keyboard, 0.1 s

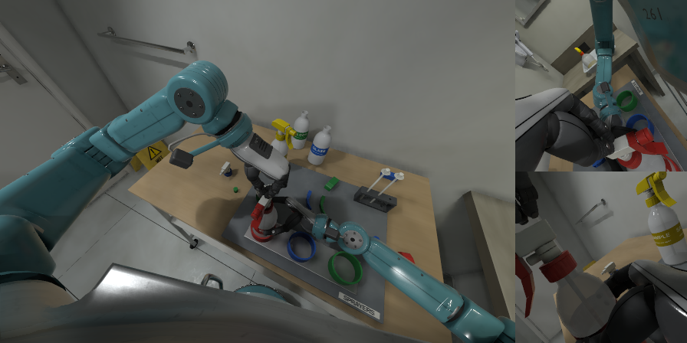R 20 466 199, -93 31 -18, -19 0 98, 60, tips 15 7 124, 22 82 126, 4 82 125. L 18 315 195, 1 100 -1, -96 2 26, 0, tips 15 -42 124, 21 -52 125, 4 -49 125. Base. Camera 1396, 0 78 62, 100 0 0

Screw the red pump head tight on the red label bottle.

R> x15 L> d1 w1
